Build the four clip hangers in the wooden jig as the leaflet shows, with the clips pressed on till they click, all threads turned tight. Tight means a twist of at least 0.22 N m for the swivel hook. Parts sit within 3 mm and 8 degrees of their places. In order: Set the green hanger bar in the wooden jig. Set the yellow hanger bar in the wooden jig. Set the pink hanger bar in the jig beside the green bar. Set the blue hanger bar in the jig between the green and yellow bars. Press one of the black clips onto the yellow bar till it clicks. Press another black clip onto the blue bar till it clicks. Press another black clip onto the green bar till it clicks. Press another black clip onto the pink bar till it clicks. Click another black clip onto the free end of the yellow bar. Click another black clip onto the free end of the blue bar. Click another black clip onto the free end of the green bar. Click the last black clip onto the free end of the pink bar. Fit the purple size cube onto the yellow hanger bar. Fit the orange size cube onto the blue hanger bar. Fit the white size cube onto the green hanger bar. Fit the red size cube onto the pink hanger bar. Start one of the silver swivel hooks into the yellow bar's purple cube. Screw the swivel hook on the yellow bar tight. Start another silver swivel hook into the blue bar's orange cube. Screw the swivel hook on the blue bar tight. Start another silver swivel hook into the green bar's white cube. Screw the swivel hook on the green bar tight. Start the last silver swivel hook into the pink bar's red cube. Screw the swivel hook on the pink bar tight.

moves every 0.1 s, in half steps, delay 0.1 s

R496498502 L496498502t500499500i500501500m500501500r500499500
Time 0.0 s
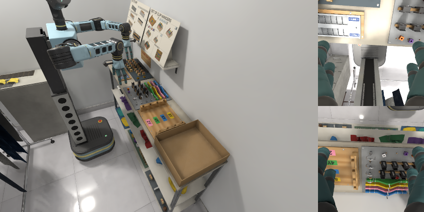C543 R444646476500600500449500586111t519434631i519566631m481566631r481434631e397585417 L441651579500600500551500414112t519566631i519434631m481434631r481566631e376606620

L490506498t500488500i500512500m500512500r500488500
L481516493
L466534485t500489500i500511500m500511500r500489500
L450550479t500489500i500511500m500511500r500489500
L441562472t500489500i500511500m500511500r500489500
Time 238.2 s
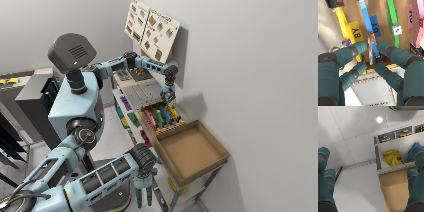C543 R495666312500600500480500598111t519434631i519566631m481566631r481434631e431606271 L527673459500600500404500472012t519515631i519487630m481485631r481513630e461623497

L498494501500372500500i500498501r500502501
L498498501500372500500
L496498502500372500500
L496498500500372500500e498494501
L497500499500370500500
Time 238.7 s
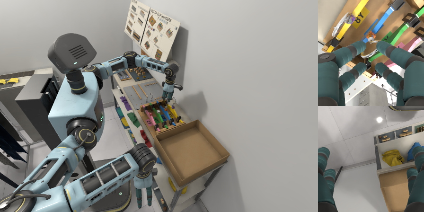C543 R495666312500600500480500598111t519434631i519566631m481566631r481434631e431606271 L527671459500600500472500404014t519515631i519485631m481485631r481515631e461622497

L498500501502370499500
L498500501502370499500
L496498502500372500500
L496500502499372498500e498492501
L496500502500372500500
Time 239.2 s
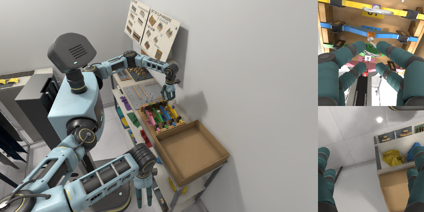C543 R495666312500600500480500598111t519434631i519566631m481566631r481434631e431606271 L527671459500600500573500432014t519515631i519485631m481485631r481515631e461621497

L498500501500372500500
L498498501500372500500
L498498501500370500500
L498498501500370500500
L498498501500370500500
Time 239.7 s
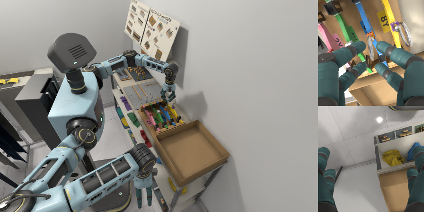C543 R495666312500600500480500598111t519434631i519566631m481566631r481434631e431606271 L527671459500600500597500526014t519515631i519485631m481485631r481515631e461620497

L498500501500372500500e499492498
L496500502500372500500
L496504502500372500500
L498516501500374500500
L498530501500384500500
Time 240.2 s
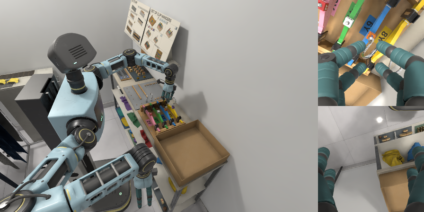C543 R495666312500600500480500598111t519434631i519566631m481566631r481434631e431606271 L527672459500600500530500595014t519515631i519485631m481485631r481515631e461619497

L498536501500434500500
L496534502500488500500
L498524501500514500500
hold
hold
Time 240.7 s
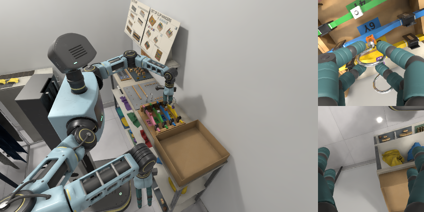C543 R495666312500600500480500598111t519434631i519566631m481566631r481434631e431606271 L527679459500600500497500600014t519515631i519485631m481485631r481515631e461621497

hold
L496498502499546498500
L496500502499590498500
L496500502500620500500
L498500501500628500500e505498496
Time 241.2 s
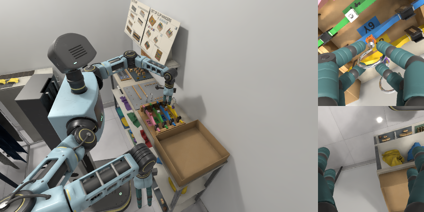C543 R495666312500600500480500598111t519434631i519566631m481566631r481434631e431606271 L527679459500600500523500597014t519515631i519485631m481485631r481515631e461622498

L498500501500630500500
L498500501500630500500
L498500501500630500500
L498500501500630500500t499501501
L496500502500628500500
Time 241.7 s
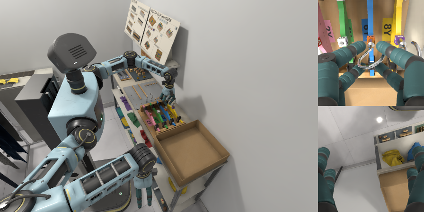C543 R495666312500600500480500598111t519434631i519566631m481566631r481434631e431606271 L527679459500600500597500523014t519515631i519485631m481485631r481515631e461622497

L496498502500628500500
L498498501500630500500
L498500501500630500500
L498500501500630500500
L498500501499628498500e500498500
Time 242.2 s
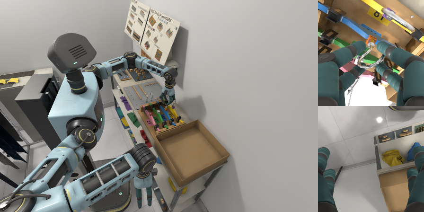C543 R495666312500600500480500598111t519434631i519566631m481566631r481434631e431606271 L527679459500600500572500430014t518515631i519485631m481485631r481515631e461624497

L498500501500630500500t501500500
L498498501500630500500m500499501
L498498501500630500500
L498500501498628501500
L496500502500628500500
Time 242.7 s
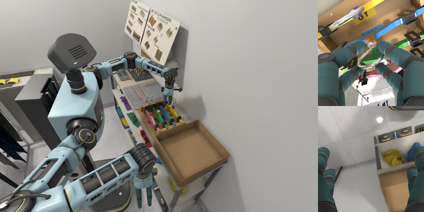C543 R495666312500600500480500598111t519434631i519566631m481566631r481434631e431606271 L528679459500600501489500401014t519515631i519485631m481485631r481515631e461624497

L496500502500630500500
L496500502500630500500
L498496501500618500500t499500500m500500499
L498484501500552500500e503488497
L498472501500476500500t499500499
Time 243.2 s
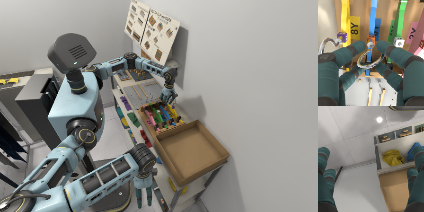C543 R495666312500600500480500598111t519434631i519566631m481566631r481434631e431606271 L527679459500600500411500455014t519515631i519485631m481485632r481515631e461625498

L498462501500412500500
L497462499500382500500
L498472501500370500500
L498484501499368498500t500500501
L496494502499366498500
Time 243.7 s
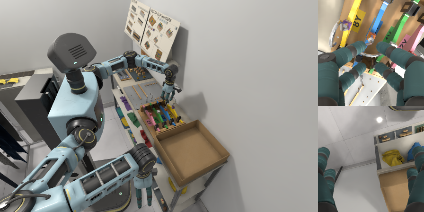C543 R495666312500600500480500598111t519434631i519566631m481566631r481434631e431606271 L527672459500600500448500415014t518515630i519485631m481485631r481515631e461621497

L496498502500366500500
L496500502500366500500e501492497
L498500501500368500500
L498498501500368500500
L498498501500368500500
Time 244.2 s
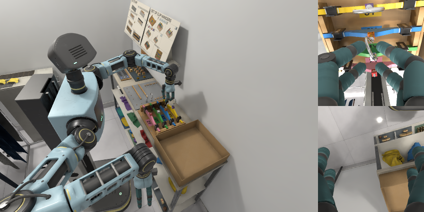C543 R495666312500600500480500598111t519434631i519566631m481566631r481434631e431606271 L527672459500600500547500412014t518515631i519485631m481485631r481515631e461620497

L498500501500366500500
L498500501500366500500
L496500500500366500500
L496504500500368500500e501488497
L496516502500372500500
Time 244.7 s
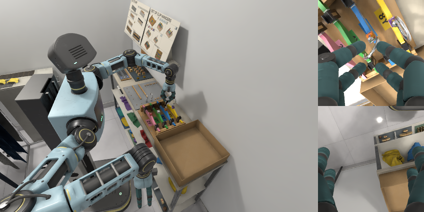C543 R495666312500600500480500598111t519434631i519566631m481566631r481434631e431606271 L527672459500600500600500507014t518515631i519485631m481485631r481515631e461619497

L499530503500384500500
L498538501500434500500
L498536501500494500500
L498522501500560500500
L496510502500604500500
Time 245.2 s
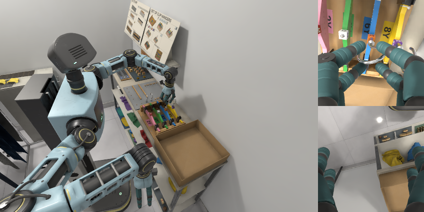C543 R495666312500600500480500598111t519434631i519566631m481566631r481434631e431606271 L527678459500600500583500556014t518515631i519485631m481485631r481515631e461621497

L496502502500628500500
L498498501499634498500
L498498501499636498500t501500500m500500501
L498500501500632500500
L496500502500610500500
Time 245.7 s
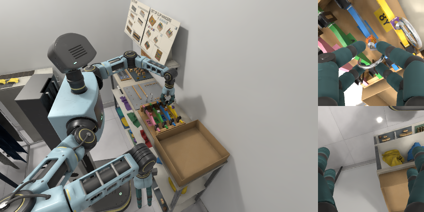C543 R495666312500600500480500598111t519434631i519566631m481566631r481434631e431606271 L527679459500600500593500462014t519515631i519485631m481485631r481515631e461622497

L498500501500586500500t500501499
L498498501499570498500
L498500501500564500500m500499500
L498500501500562500500t499501500
L498500501500560500500m500498500e503496497
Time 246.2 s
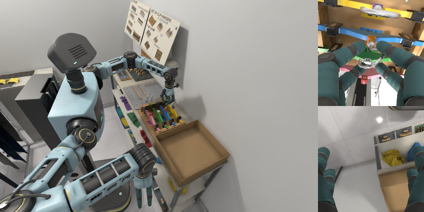C543 R495666312500600500480500598111t519434631i519566631m481566631r481434631e431606271 L527679459500600500555500417014t519515630i519485631m481486631r481515631e461623497

L498498501499560498500t499501501
L498498501499560498500
L496498502500562500500
L496500502500558500500
L498500501500542500500m500497501
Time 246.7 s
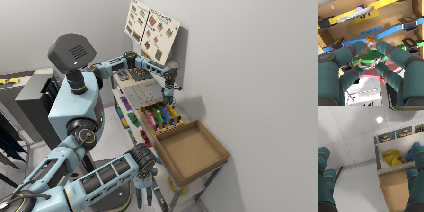C543 R495666312500600500480500598111t519434631i519566631m481566631r481434631e431606271 L527679459500600500506500400013t519515631i519485631m481486631r481515631e461623497

hold
Lt499502501
hold
hold
L496496502500474500500
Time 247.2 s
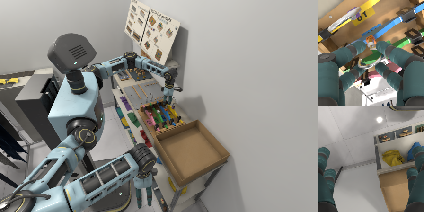C543 R495666312500600500480500598111t519434631i519566631m481566631r481434631e431606271 L527679459500600500493500400013t519514631i519485631m481486631r481515631e461623497

L496492502500452500500m500496501
L498478501500456500500t499502500
L498464501500476500500t500502500i500499500m500498500r500501500
L495450503500486500500t500500499m500501500
L491448509500482500500
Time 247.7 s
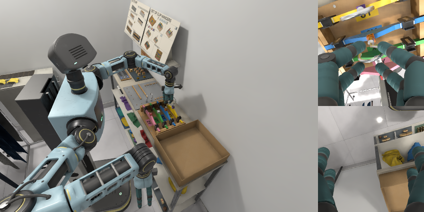C543 R495666312500600500480500598111t519434631i519566631m481566631r481434631e431606271 L527675459500600500518500402016t518517631i519485631m481482632r481515631e461622497

L477462526500466500500
L461486545500448500500
L444514564500428500500
L431532579500410500500e429506560
L423546586500400500500
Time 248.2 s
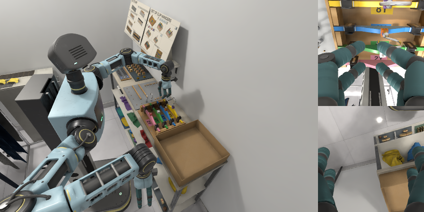C543 R495666312500600500480500598111t519434631i519566631m481566631r481434631e431606271 L520671467500600500552500415016t518516631i519484631m481484632r481516631e454620503

L420548590498396501500
L420552590499394503500
L422552589499394503500
L423552586501394502500
L423552586501396502500
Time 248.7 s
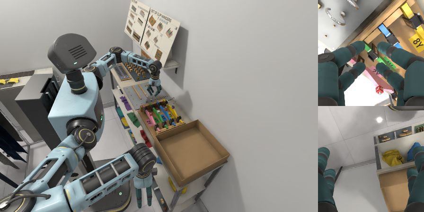C543 R495666312500600500480500598111t519434631i519566631m481566631r481434631e431607270 L501683489500600499599499488016t518516631i519484631m481484632r481516631e429626517

L432548576501406502500
L443544562501420502500
L465540538501444502500
L482536519501464502500
L494522505
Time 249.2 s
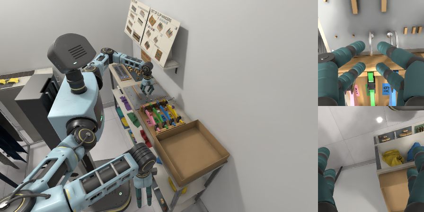C543 R495666312500600500480500598111t519434631i519566631m481566631r481434631e431607270 L490693501500600499591500542016t518516631i519484631m481484632r481516631e416629519

L498510501500494500500
hold
hold
L497498499
L497500499
L497514499
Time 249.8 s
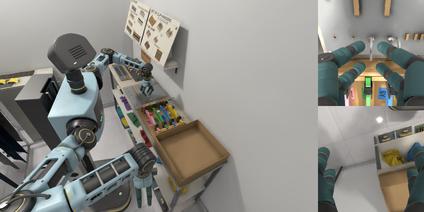C543 R495666312500600500480500598111t519434631i519566631m481566631r481434631e431607271 L489695502500600500589500546016t518516631i519484631m481484632r481516631e416629520

L499528498
L499534498
L500530500t501496501i500505500m500506500r500496501
L498520501r500496501
L497512499t500496500i500505500m500506499r500495500
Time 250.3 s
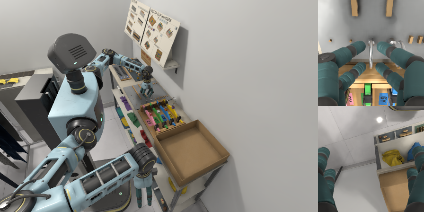C543 R495666312500600500480500598111t519434631i519566631m481566631r481434631e431607270 L490701502500600500589501546010t519513631i519487631m481487632r481513632e417631519

Lt500494500i500506500m500506500r500494500
Lt500494500i500505500m500506500r500494500
Lt500495500i500506500m500505500r500494500
Lt500498499i500504498m500504498r500495498
Lt500493496i500512494m500511494r500488494
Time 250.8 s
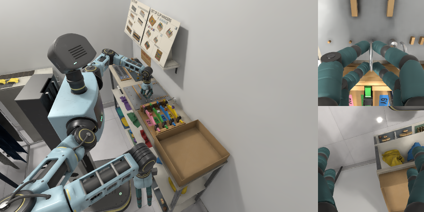C543 R495666312500600500480500598111t519434631i519566631m481566631r481434631e431607270 L489702501500600500589500546002t519509632i519491632m481492632r481509632e417631519

Lt500489494i500519490m500518490r500482490
Lt500487493i500519489m500520489r500481489
Lt500488494r500482490
hold
L500496500t500493497i500513494m500513494r500489495
L499482498500496500500
L500466496500488500500
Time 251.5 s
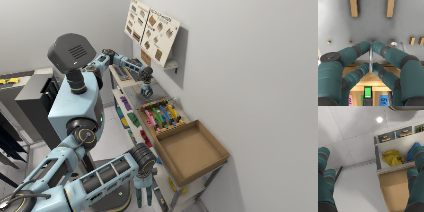C543 R495666312500600500480500598111t519434631i519566631m481566631r481434631e431607270 L490702502500600500589501546000t518508631i519492631m481493631r481507631e417631519

L507448477500464500500r500488494e509486500
L517438455500438500500e524482495
L530436427500414500500t500491496i500514493m500514493r500487493e547480491
L538440407500398500500t500490495i500516492m500516491r500485492e567482487
L543444394500390500500t500489495i500518491m500518490r500483491e577480482
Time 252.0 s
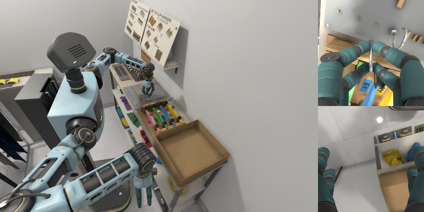C543 R495666312500600500480500598111t519434631i519566631m481566631r481434631e431606270 L494690493500600500563500578000t518508631i519492631m481493631r481507631e421628519

L546446390500388500500i500519490e585476474
L548448390499388498500e590472465
L549450391499396498500r500483491
L548450394497428499500
L546452399
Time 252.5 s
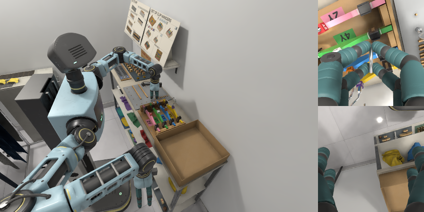C543 R495666312500600500480500598111t519434631i519566631m481566631r481434631e431606270 L505678468500600501484499599000t518508630i519492631m481493630r481507631e440622513

L539464413497490499500
L531478433
L518498458
L509512481t500491496i500516492m500515493r500486493
L502514495t500493497i500513494m500512494r500488494
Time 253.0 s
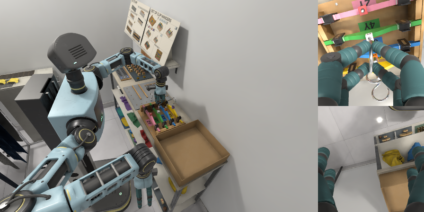C543 R495666312500600500480500598111t519434631i519566631m481566631r481434631e431606271 L513673452500600500476500597000t518508630i519492631m481493631r481507631e455619502

L498508501
hold
hold
hold
L498504501498500505500
L498508501497500508500
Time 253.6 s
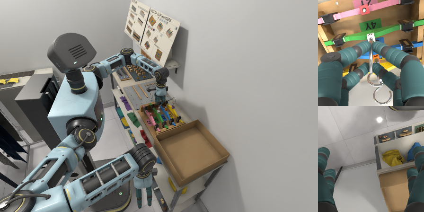C543 R495666312500600500480500598111t519434631i519566631m481566631r481434631e431606271 L513674452500600499476501597000t518508631i519492631m481493631r481507631e456620502

L498510501497500508500
L499510503
L496510502
L496508502
L496506502
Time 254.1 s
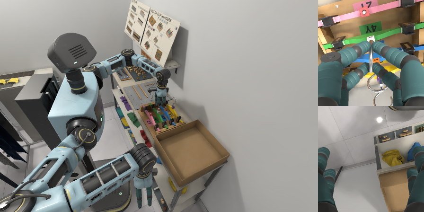C543 R495666312500600500480500598111t519434631i519566631m481566631r481434631e431606271 L513677452496600498476501597000t518508631i519492631m481493631r481507631e456621502

L498502501
hold
hold
hold
L498502501499544498500
L498504501498590496500e500500500
